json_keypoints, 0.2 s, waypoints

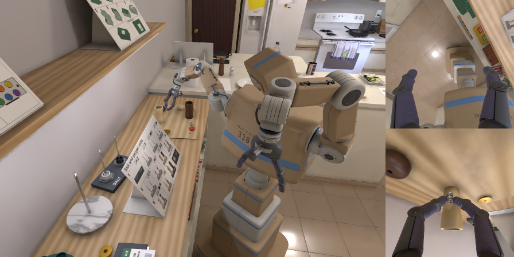R -33 -773 90, 54 -4 -84, 8 100 0, 9, tips 0 -13 146, 0 13 146. L 377 157 374, 0 0 -100, 0 -100 0, 126, tips 0 75 146, 0 -74 147. Base. Camera 900 362 902, -60 -57 -56, -69 72 1
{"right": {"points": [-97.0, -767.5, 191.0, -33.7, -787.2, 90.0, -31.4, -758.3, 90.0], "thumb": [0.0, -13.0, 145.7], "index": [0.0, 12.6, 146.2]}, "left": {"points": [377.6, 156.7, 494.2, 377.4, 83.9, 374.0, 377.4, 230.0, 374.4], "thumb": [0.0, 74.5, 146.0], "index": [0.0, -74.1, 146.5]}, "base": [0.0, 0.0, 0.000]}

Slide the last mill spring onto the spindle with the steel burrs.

{"right": {"points": [-94.4, -768.4, 245.8, -29.1, -781.0, 145.5, -28.2, -761.0, 145.5], "thumb": [0.0, -6.5, 142.9], "index": [0.0, 3.2, 142.6]}, "left": {"points": [377.7, 156.7, 494.2, 377.5, 83.9, 374.1, 377.4, 230.0, 374.3]}, "base": [-0.1, 0.0, 0.000]}
